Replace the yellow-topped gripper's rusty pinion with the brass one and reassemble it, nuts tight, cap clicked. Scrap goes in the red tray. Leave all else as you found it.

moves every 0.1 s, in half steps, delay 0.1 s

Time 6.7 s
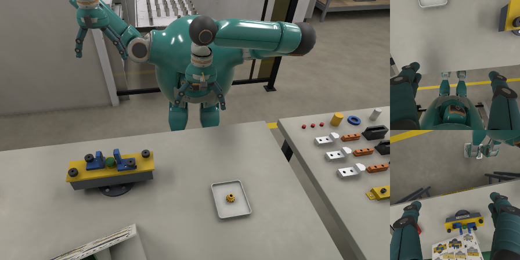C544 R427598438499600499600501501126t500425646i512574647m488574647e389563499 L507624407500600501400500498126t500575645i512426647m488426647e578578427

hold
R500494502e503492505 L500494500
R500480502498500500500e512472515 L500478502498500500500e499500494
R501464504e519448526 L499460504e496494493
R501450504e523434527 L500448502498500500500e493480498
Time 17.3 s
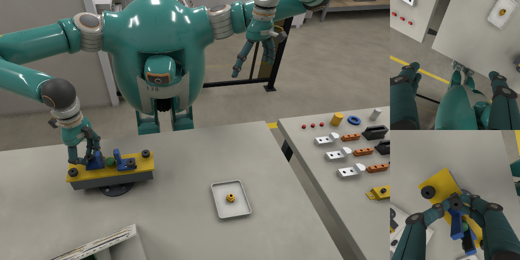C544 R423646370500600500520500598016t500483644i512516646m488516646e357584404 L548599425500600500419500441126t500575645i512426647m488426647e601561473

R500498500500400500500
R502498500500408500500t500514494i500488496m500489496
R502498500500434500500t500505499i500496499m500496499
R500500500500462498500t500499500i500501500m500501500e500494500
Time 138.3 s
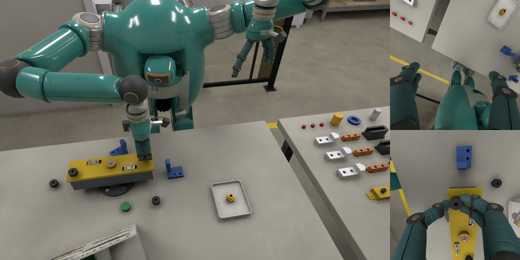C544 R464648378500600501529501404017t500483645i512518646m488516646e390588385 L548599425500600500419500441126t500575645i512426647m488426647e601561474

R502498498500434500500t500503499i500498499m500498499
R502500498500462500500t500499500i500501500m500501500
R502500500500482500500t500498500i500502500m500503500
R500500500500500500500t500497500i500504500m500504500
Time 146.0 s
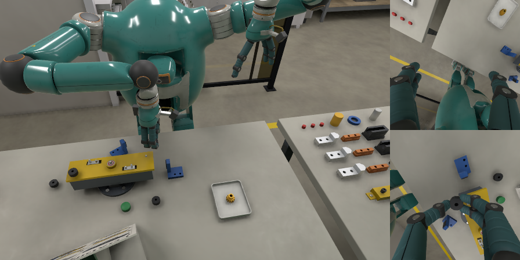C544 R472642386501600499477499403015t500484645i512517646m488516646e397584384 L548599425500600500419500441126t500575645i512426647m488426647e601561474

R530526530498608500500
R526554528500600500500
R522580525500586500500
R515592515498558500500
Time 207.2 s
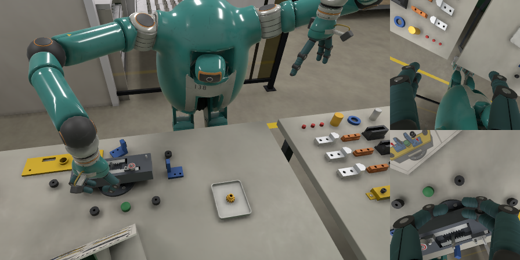C544 R438655347493600500401493512023t500480629i512519631m488519631e401585408 L593599428500600500419500441126t500575645i512426647m488426647e646560477

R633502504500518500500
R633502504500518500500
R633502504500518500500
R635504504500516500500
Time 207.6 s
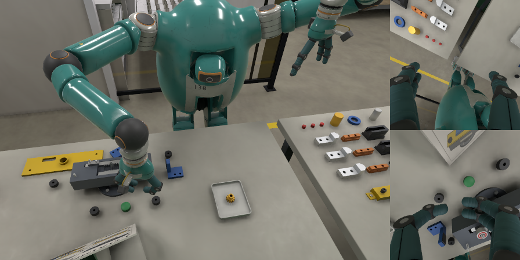C544 R467656348493600502403493525023t500480629i512519631m488519631e417588397 L593599428500600500419500441126t500575645i512426647m488426647e647561477

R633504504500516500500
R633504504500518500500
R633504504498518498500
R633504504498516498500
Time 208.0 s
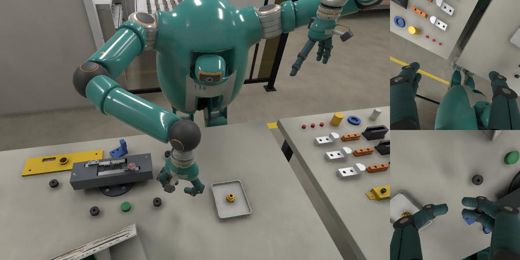C544 R496657349493600503407492537023t500480629i512519631m488519631e439591388 L593599428500600500419500441126t500575645i512426647m488426647e647561477

R629504503500516500500
R619506503500516500500
R605510504498514500500
R570522503498510500500
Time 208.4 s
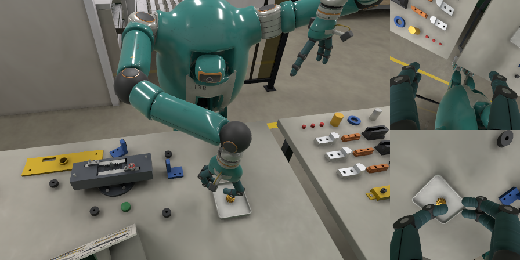C544 R524657350494600504413493548023t500480629i512519631m488519631e465593387 L593599428500600500419500441126t500575645i512426647m488426647e646561477

R538530501
R514524499
hold
hold
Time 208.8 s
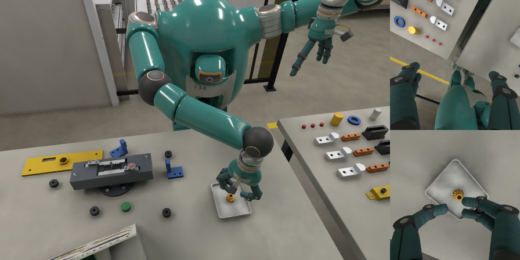C544 R534662350493600504415492552023t500480629i512519631m488519631e476596389 L593599428500600500419500441126t500575645i512426647m488426647e647561477

hold
R494492500500506500500
R486490501500510498500
R484508501500510498500
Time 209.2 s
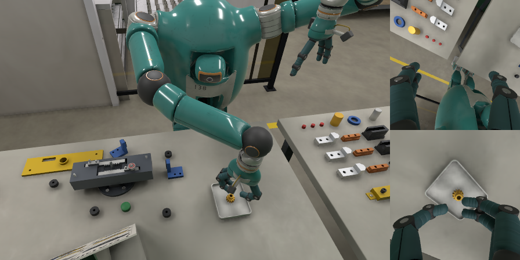C544 R534661350494600504417493555023t500480629i512519631m488519631e476596389 L593599428500600500419500441126t500575645i512426647m488426647e647561477

R488534501
R494544500502504500500
R498540500t500504500i500496500m500496500
R500522500500500500500t500505500i500495500m500495500
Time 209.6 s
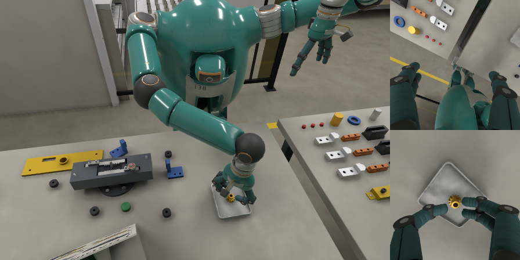C544 R531668350495600505419493558022t500480629i512519631m488519631e473599389 L593599428500600500419500441126t500575645i512426647m488426647e647561477

R500508500i500495500m500495500
Rt500503500i500495500m500495500
Rt500503500i500495500m500495500
Rt500503500i500495500m500495500
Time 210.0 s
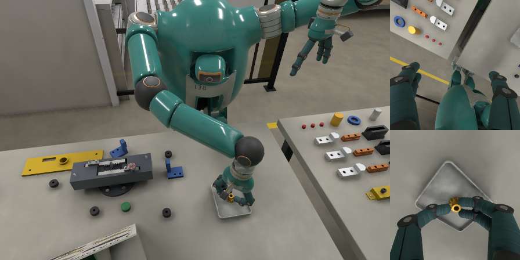C544 R531670350495600504419493558011t500485630i512513631m488513631e473600389 L593599428500600500419500441126t500575645i512426647m488426647e647561477

Rt500504500i500495500m500495500
Rt500500499i500499499m500499499
Rt500501498i500499498m500499498
hold
R500498500t500503498i500498499m500498499
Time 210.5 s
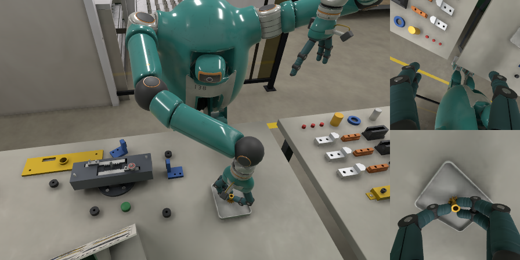C544 R531670350495600504419493558008t500486629i512510630m488510631e473600389 L593599428500600500419500441126t500575645i512426647m488426647e647561477

R500490500t500503499
R500482500
R500474500
R500472500
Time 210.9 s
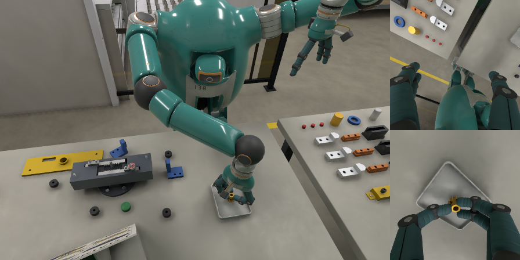C544 R531668350495600504419493558007t500487629i512510630m488510630e473599389 L593599428500600500419500441126t500575645i512426647m488426647e647561477

R500480500
hold
hold
hold
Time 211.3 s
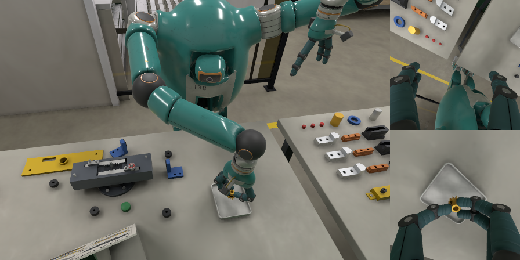C544 R531664350495600504419493558007t500487629i512511630m488510630e472597388 L593599428500600500419500441126t500575645i512426647m488426647e647561477

R486484503500504500500
R468466506500508500500
R437454511500514502500
R409452517500520502500
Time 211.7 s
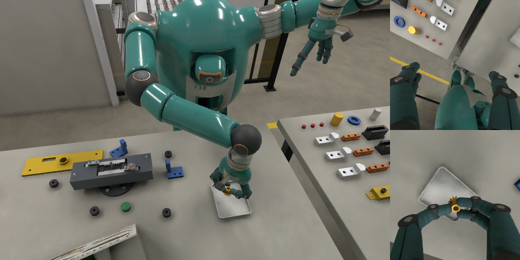C544 R527659351495600504421493561007t500487629i512510630m488510630e468595387 L593599428500600500419500441126t500575645i512426647m488426647e647561477

R391448520500526502500
R387446522502528502500
R387444522502528502500
R387444522502526502500
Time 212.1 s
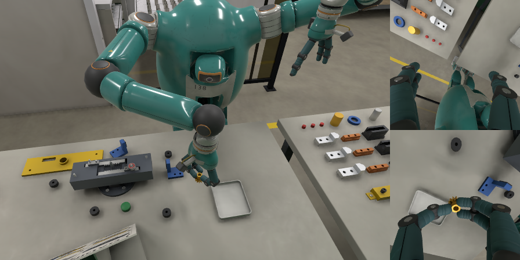C544 R504648356495600505434493575007t500487629i512510630m488510630e444589387 L593599428500600500419500441126t500575645i512426647m488426647e647561477

R385444522502526502500e400458535
R385444522502528502500
R387444520502528502500
R385450520502528504500
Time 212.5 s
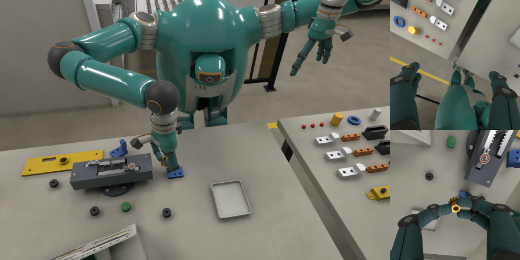C544 R479636361495600506451492587007t500487629i512510630m488510630e421580395 L593599428500600500419500441126t500575645i512426647m488426647e647560477

R383458523502528504500
R381470523502528502500
R387494520502526502500
R401522519502522502500
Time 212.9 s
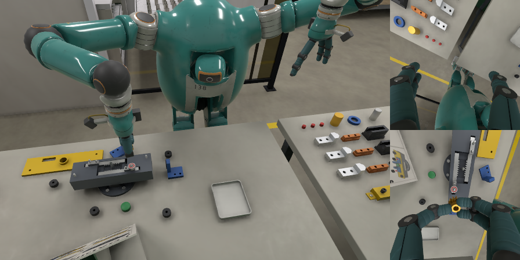C544 R454628365495600508470491595007t500487629i512510630m488510630e403575409 L593599428500600500419500441126t500575645i512426647m488426647e647561477

R429552513502516502500
R454570507502512502500
R476568504
R492550501
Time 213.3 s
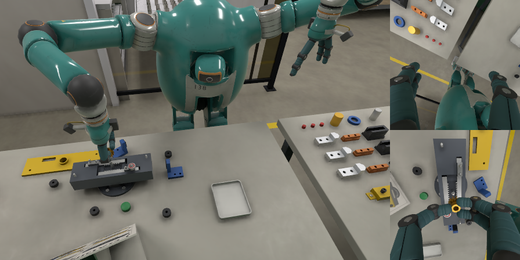C544 R440640368495599510482489598007t500487629i512510630m488510630e394576418 L593599428500600500419500441126t500575645i512426647m488426647e647561477

R500528500
hold
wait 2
R500500500
R498502500500500498500
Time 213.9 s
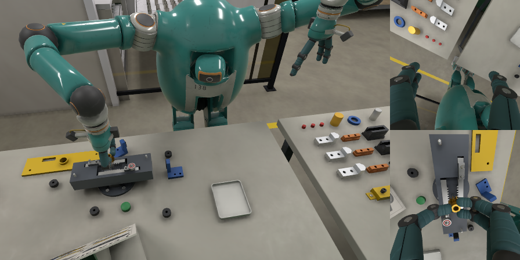C544 R439645368495599510481489598007t500487629i512510630m488510630e393579418 L593599428500600500419500441126t500575645i512426647m488426647e647560477

R498504500
R500506500
R500508500
R500510500
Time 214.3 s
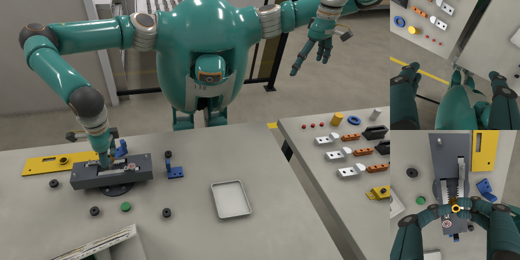C544 R439646368496599510481489598007t500487629i512510630m488510630e393579418 L593599428500600500419500441126t500575645i512426647m488426647e647560477

R500508500
R500506500
hold
hold
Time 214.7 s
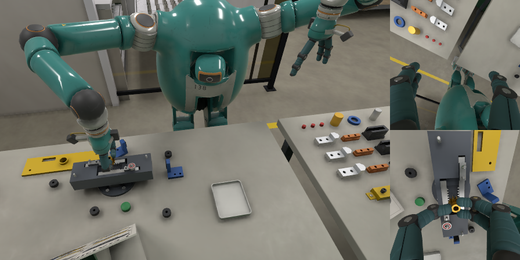C544 R439648368496599510481489598007t500487629i512510630m488510630e393579418 L593599428500600500419500441126t500575645i512426647m488426647e647560477

hold
R500516500494500498500
R500532500488500499500e493498511
R500536500490500499500
R500530500492500499500
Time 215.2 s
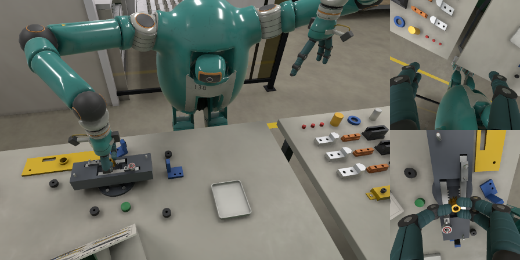C544 R439651368496600506481493598007t500487629i512510630m488510630e392580419 L593599428500600500419500441126t500575645i512426647m488426647e647560477

R500524500
R500512500
R500504500
R500502500
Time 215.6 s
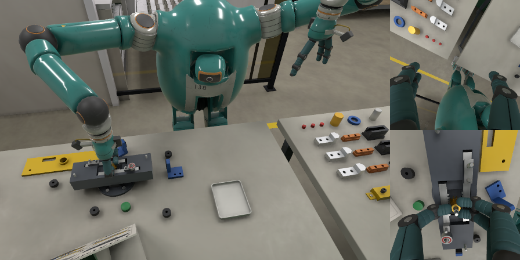C544 R439656368497600503481497598007t500487629i512511630m488510630e392580420 L593599428500600500419500441126t500575645i512426647m488426647e646560477

hold
hold
R500500500t500503499i500496498m500496498
Ri500497499m500497499
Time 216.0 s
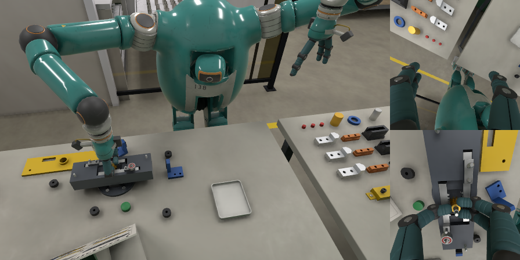C544 R439656368497600503481497598007t500487629i512511630m488510630e392580420 L593599428500600500419500441126t500575645i512426647m488426647e646560477

Rt500501500i500499500m500499500
Rt500499500i500501500m500501500
R500500500t500498500i500503500m500503500
Rt500496500i500504500m500504500
Rt500495500i500505500m500505500
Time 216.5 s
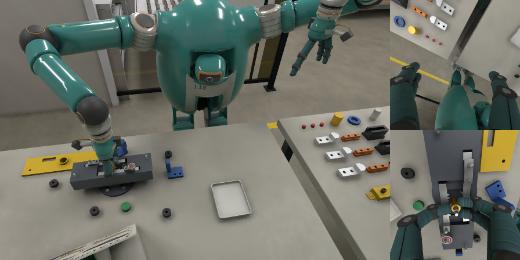C544 R439656368497600503481497598010t500485629i512512630m488512630e392580420 L593599428500600500419500441126t500575645i512426647m488426647e647560477

Rt500493501i500506500m500507500
Rt500493501
hold
hold
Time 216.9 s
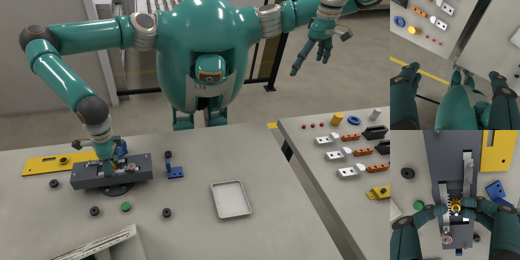C544 R439656368497600503481497598023t500479629i512518631m488518631e392580420 L593599428500600500419500441126t500575645i512426647m488426647e646560477

R500496500
R500476500
R502452500t500497500i500504500m500503500
R506430500t500499500
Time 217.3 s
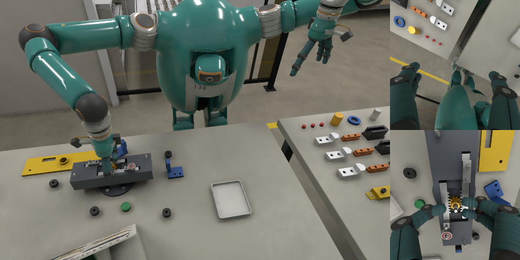C544 R439652368497600503481497598026t500476630i512519631m488519631e392580420 L593599428500600500419500441126t500575645i512426647m488426647e647560477

R514422499500500498500t500501500
R526440496t500501500
R538468495502500500500m500501500
R552504494504500498500
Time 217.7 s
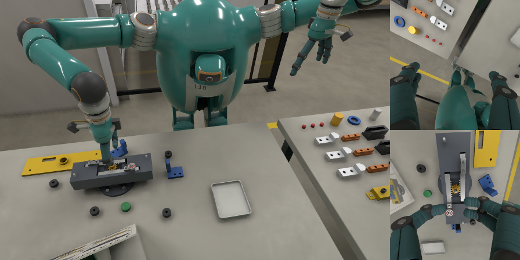C544 R443639368498600502481498598029t500476630i512523631m488522631e392576421 L593599428500600500419500441126t500575645i512426647m488426647e646560477

R560532492504502498500
R548542493
R530536496502500500500
R514520499
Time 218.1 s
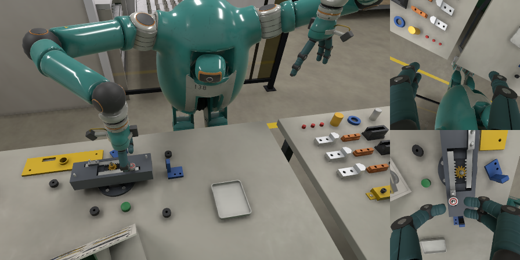C544 R454645366499600505482495598030t500476630i512523631m488523631e398580413 L593599428500600500419500441126t500575645i512426647m488426647e646560477

hold
hold
R500518500e500498500
R500534498
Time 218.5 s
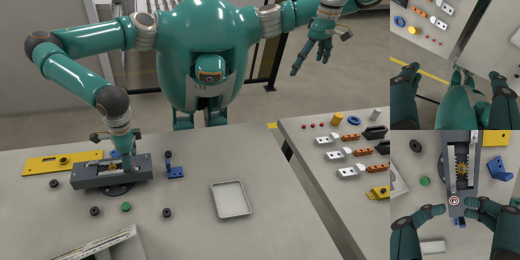C544 R455646366499600505482495598030t500476630i512523631m488523631e399581411 L593599428500600500419500441126t500575645i512426647m488426647e646560477

R500536498
R500530500t500505500i500496500m500496500
R500518500i500495500m500495500
R500508500t500505500i500495500m500495500
